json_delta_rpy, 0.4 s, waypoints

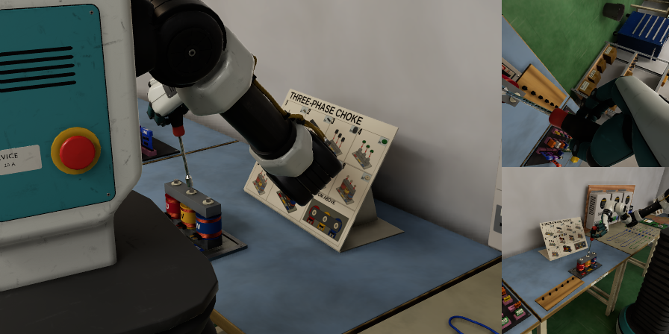R 537 -373 283, 76 -33 -56, 17 93 -32, 23, tips 15 25 124, 23 64 125, 6 60 125, -10 44 56, -22 42 51. Base. Camera -712 85 663, 83 -42 -35, -46 -89 -1

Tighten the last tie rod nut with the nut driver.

{"arm": {"position": {"x": 0.1, "y": 4.0, "z": -2.1}, "rotation": {"roll": 0.0, "pitch": 2.6, "yaw": 14.9}, "grip": 0.08, "thumb": {"thumb_x": 1.5, "thumb_y": 25.0, "thumb_z": -8.0}, "index": {"index_x": -1.5, "index_y": -16.0, "index_z": -6.0}, "middle": {"middle_x": -0.1, "middle_y": -10.7, "middle_z": -4.8}, "ring": {"ring_x": -0.1, "ring_y": 0.1, "ring_z": -0.1}, "little": {"little_x": 0.5, "little_y": -0.3, "little_z": 0.2}}}
